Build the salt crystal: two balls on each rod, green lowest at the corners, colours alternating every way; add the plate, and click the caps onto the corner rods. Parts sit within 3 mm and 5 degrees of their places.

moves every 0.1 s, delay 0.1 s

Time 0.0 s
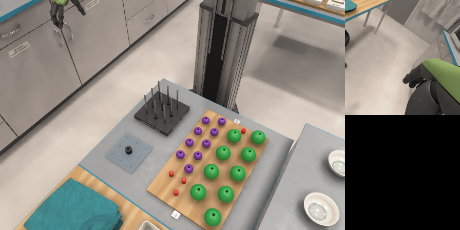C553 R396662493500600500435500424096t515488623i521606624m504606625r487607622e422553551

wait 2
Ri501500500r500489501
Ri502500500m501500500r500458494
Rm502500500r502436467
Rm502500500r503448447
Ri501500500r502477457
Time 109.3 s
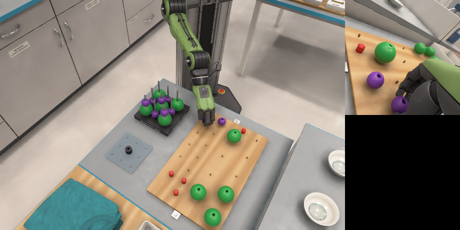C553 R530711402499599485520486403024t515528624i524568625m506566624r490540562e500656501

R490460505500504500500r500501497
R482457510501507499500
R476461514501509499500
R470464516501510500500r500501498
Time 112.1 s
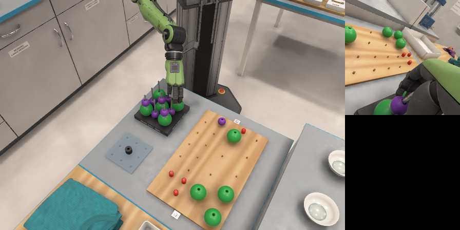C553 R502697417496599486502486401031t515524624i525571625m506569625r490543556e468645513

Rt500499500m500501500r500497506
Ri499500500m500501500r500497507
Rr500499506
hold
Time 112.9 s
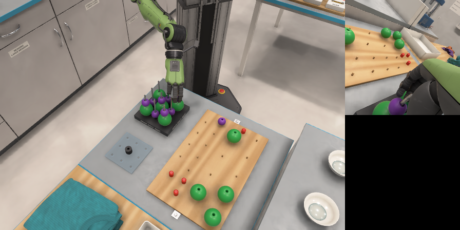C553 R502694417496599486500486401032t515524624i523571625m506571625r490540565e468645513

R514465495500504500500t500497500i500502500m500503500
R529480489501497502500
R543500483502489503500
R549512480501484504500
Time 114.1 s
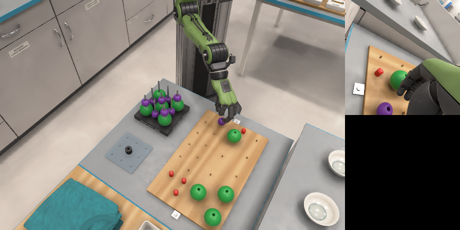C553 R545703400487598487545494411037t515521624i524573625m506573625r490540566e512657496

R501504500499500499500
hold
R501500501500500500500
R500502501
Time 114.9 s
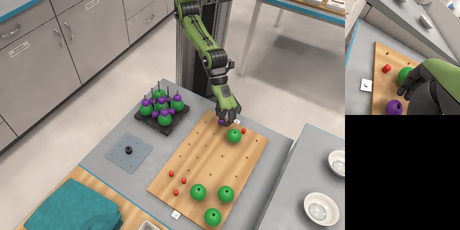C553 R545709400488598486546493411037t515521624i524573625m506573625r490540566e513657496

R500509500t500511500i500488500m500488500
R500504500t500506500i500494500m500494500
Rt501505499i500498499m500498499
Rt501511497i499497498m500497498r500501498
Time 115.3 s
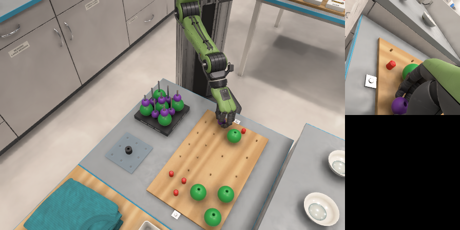C553 R545712400488598486546493412026t515526624i524567626m506567626r490540566e514657496

Rt502517495i499493497m500494497r500500497
R500498500t501515496i499492498r500500497
R500490500i499491498m500493497r500500497
R499479501500501500500r500500497
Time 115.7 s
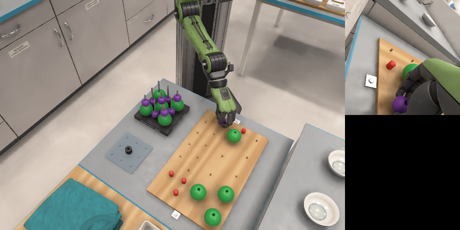C553 R545712401488598486546493412024t515528623i524567625m506567625r490540563e514657496

R493465503500503499500i499492498
R485454507501506499500m499493498r500501497
R474454512501509499500
R465460515501512499500
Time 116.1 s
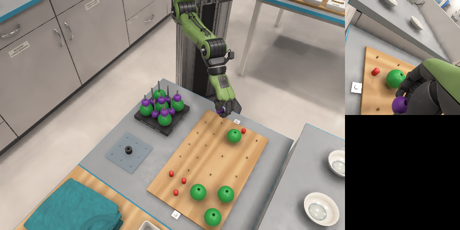C553 R541696403488598487541493409023t515528623i524566625m506567624r490541559e510657498

R457468519501514499500r500501498
R453475521502516500500
R450482522502517500500
R449486522501518500500m500494498r500501499
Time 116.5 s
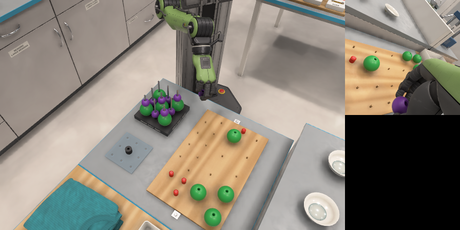C553 R523683411487599491520494402023t515528624i524566625m506567625r490542557e494655502

R448490523501518501500
R447493523501518502500
R447497524500517502500
R449500523499514502500
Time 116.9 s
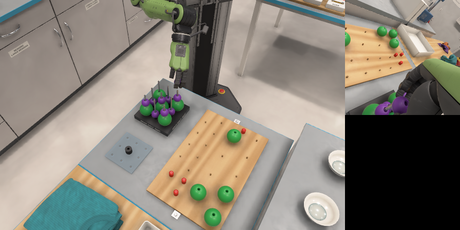C553 R501679421484599496494495400023t515528624i524566625m506567625r490543556e470646507

R459503518499509502500
R473505512
R487504506500502501500
R496501502
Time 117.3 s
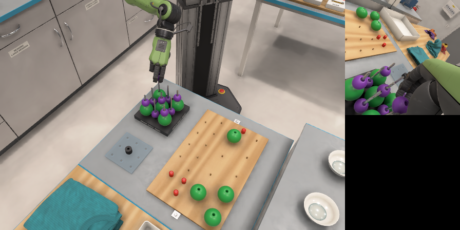C553 R485681429482598496483493402023t515528623i524566625m506567625r490543556e449629510

hold
hold
R500501501500498500500
R500503501500497500500
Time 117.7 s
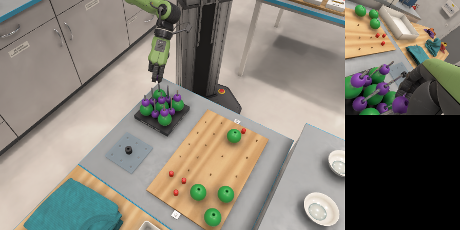C553 R485681429481598496483493402023t515528623i524566625m506567625r490543556e448627510

R501504501500497500500
R501504501500496500500
R501505501500496500500
R500506500500496500500
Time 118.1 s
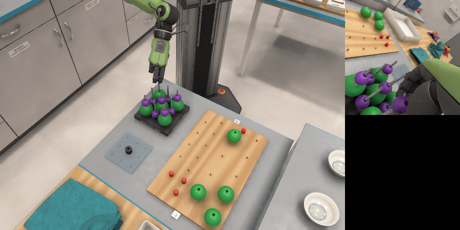C553 R485682429482598495488493401023t515528623i524566625m506567625r490543556e447627511

R500507500500495500500
R500509501500494500500
R500516501500492499500
R500522500500490499500
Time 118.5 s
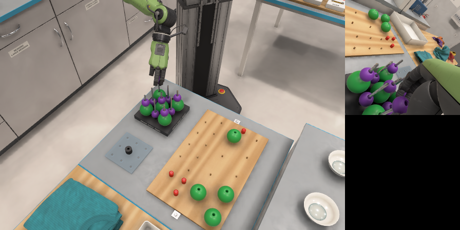C553 R485686429482598494496493400023t515528623i524566625m506567625r490543556e447626512

R499525500500490500500
R500522501500492500500t501511498i499494499m500495499
R500514501t500504500i500498500m500498500
Rt500499500i500501500m500501500
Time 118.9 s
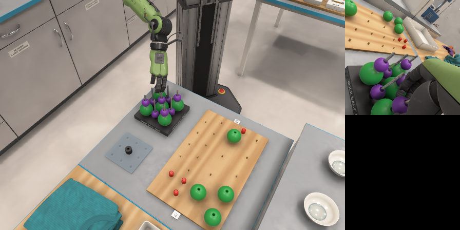C553 R485695429483598492508493401024t515528624i524567625m506567625r490543556e449629516

R500500500t500498500i500502500m500502500
Rt500498499
hold
hold
hold
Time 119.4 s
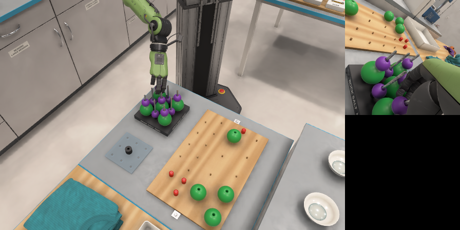C553 R485696429483598492509493401028t514526623i524569625m506569625r490543556e450629516

hold
hold
R500490500500503500500
R500479500500506500500
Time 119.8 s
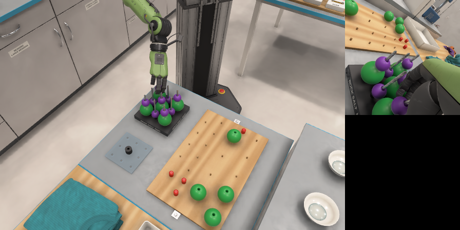C553 R485696429483598492509493401029t514525623i524569625m506569625r490543556e450629516

R500470499500512500500t500499501r500499502
R503468497500515500500t500498501i500501500m500501500r500499505
R519478487500508501500r500497507
R536491476500498501500t501495500i500505500m500505500r500498506
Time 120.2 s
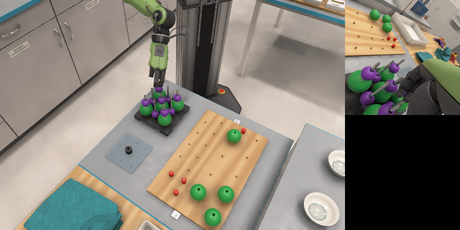C553 R485685429483598494494493400030t514524624i524569625m506569625r490542558e447626512

R545499470500491501500t501487500i500513500m500513500r500499505
R546503469500487501500t501487500i500513500m500513500
R546505469499484501500
R546506469499483501500t500496500r500500501
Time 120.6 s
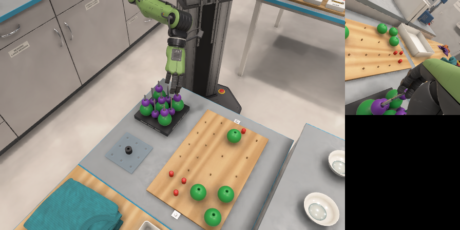C553 R502683417482598493503493400051t515514624i524580626m506580625r490540565e469646507

R546507470498483502500
R546508470498484502500
R546509470498484502500
R546510471498485502500
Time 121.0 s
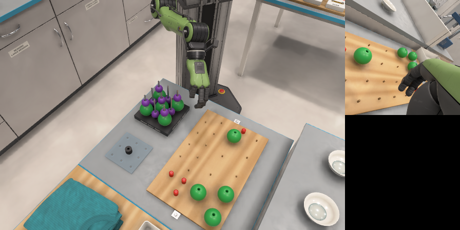C553 R521686404482597487527492404059t515510624i524584625m506584625r490540566e492655499

R545512471498486502500
R544514471499487502500
R543517472499488502500
R541520474499490501500
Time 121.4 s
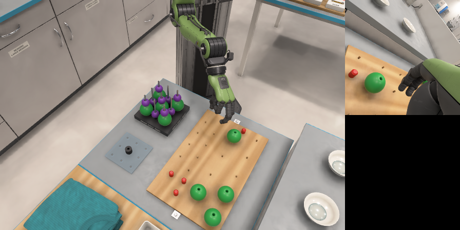C553 R538691392482597481545491411059t515510624i524584625m506584625r490540566e511655488

R530521481499494500500
R517518490500497500500
R507511497
R502504500
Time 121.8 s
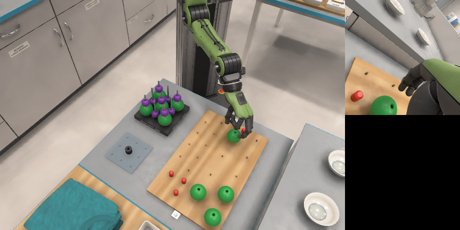C553 R553699382483596479556492417059t515510624i524584625m506584625r490540566e521652479

hold
hold
R500510500499500500500
R499519500
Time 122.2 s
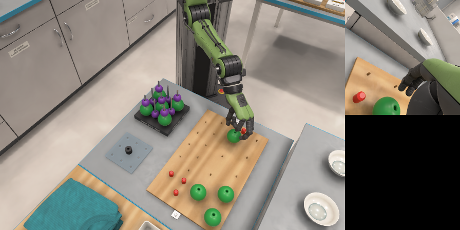C553 R554701382483596479556492418059t515510624i524584625m506584625r490540566e522652479

R499521500
R500517500t500506500i500496500m500496500
R500511500t500511500i500489500m500489500
R500505500t500506500i500498500m500498500
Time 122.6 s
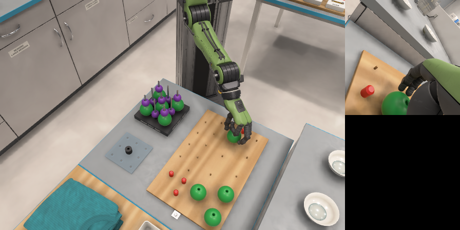C553 R554708382483596478557491418059t515510624i524584625m506584625r490540566e522651479

R500501500i500498500m500498500
Rt500504500i499498500m500498500
Rt501510499i499492499m500493499r500500498
R500499500t501516498i499490499m500491498r500500497
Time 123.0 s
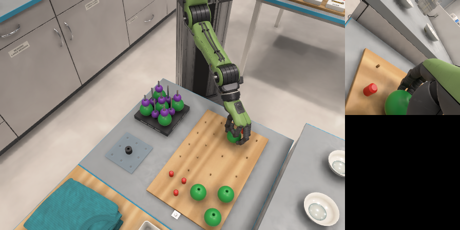C553 R554710382483596478557491418047t515516624i524578626m506578626r490540566e522651478

R500492501t501517497
R499482501500501499500t501518497i499490499m500492498r500500497
R491470505500503499500r500500497
R480463510500505499500m500491498
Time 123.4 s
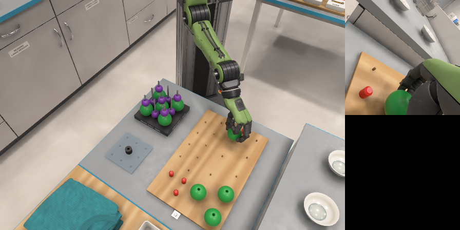C553 R554706382484596478556491418045t515517624i524577626m506576625r490540563e522652479

R470464515501507499500r500500497
R463468518501510499500
R459473520501512499500
R457477520501513499500m500492498r500501498
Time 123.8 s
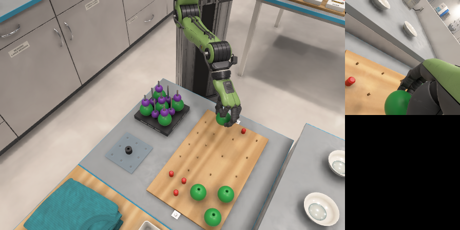C553 R542691388483597480547490412044t515517624i524577626m506576625r490540559e513654486

R455480521502514499500
R454482522502515499500
R453484522502516499500r500501499
R453486521502517500500
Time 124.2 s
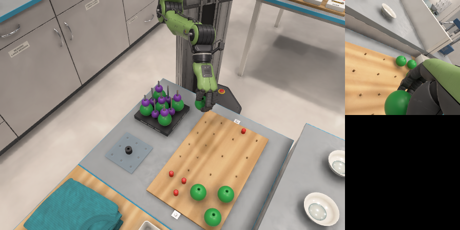C553 R522682399481597486525491404044t515517624i524577626m506576625r490541557e496654492

R453487522502518500500
R453489522501518501500r500501499
R453491522501518502500
R453493523500517502500
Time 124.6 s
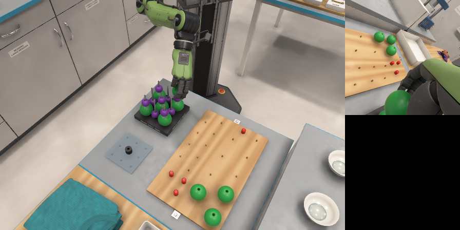C553 R502677409478597493500493400044t515517624i524577626m506576625r490543556e476648497

R453497523499515503500
R455501522499513503500
R467506516499508502500
R480509510500503501500
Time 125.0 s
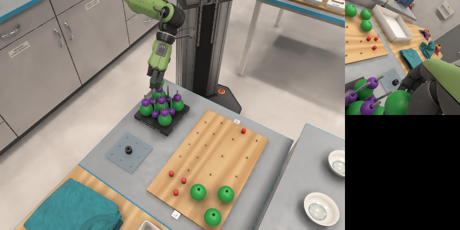C553 R483676418474596497479491403044t515517624i524577626m506576625r490543556e456635502

R491507504
hold
hold
hold
